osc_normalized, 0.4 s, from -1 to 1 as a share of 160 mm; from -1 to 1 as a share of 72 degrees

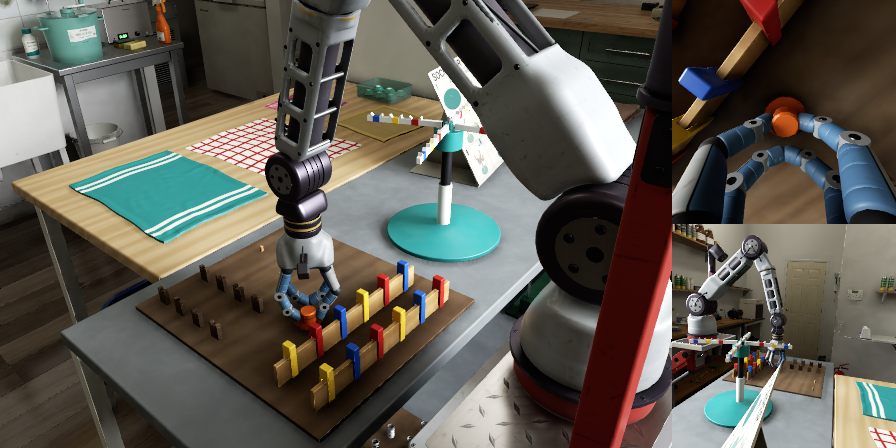R 669 23 890, -1 0 -100, 70 71 0, 19, tips 19 -16 146, 18 20 147, -18 5 142, -18 -5 141. Base. Camera 79 568 1499, 60 -63 -49, -74 -67 -4

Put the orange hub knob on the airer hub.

[0.003, 0.000, 0.453, 0.000, 0.000, -0.003, 0.93, -0.005, 0.007, -0.004, 0.000, 0.000, 0.000, 0.000, 0.000, 0.000, 0.000, 0.000, 0.000, 0.000, 0.000, 0.000]
